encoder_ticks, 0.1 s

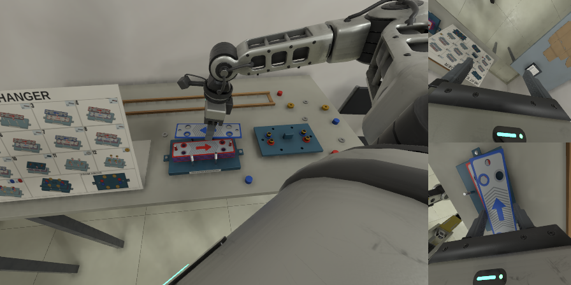R joints 86 65 -101 117 -98 68 -1, 402 -245 935, 11 13 -99, 81 -59 1, 57. L joints -22 141 39 63 132 -113 10, 411 368 1352, 0 0 -100, 0 100 0, 110. Torso joints 463. Base. Head -36 52. Camera 101 -44 1329, 50 -36 -79, -59 -81 0
3030,2789,899,3374,932,2822,2034,57,1803,3657,2490,2769,3550,759,2161,110,463,0,0,2048,1637,2641

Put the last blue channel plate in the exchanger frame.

3017,2756,897,3384,922,2813,2022,47,1803,3657,2490,2769,3550,759,2161,110,463,0,0,2048,1638,2640
